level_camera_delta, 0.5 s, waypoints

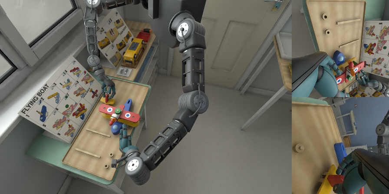R -265 804 603, -19 77 -61, 95 0 -31, 24, tips 15 27 125, 24 66 125, 7 66 125, -10 40 66. L -126 686 319, -18 -11 98, 31 -95 -5, 32, tips 15 -14 125, 15 -79 126, 6 -43 74, -10 -40 66. Base. Camera 867, -2 81 59, 100 3 0

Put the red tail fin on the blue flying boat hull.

R500500500500500500483t500511500i500491500m500491501r500500499 L500500500501500499499t500500500i500500500m500500500r500500500 B500500500
